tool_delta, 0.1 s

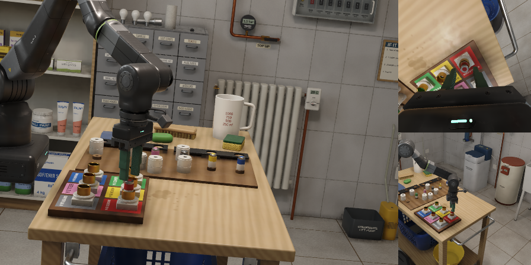R -114 491 1502, 0 100 0, -44 0 -90, 40. Base. Camera 1447, 3 24 97, 99 -10 0

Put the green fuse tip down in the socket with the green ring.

R498495495500500499500
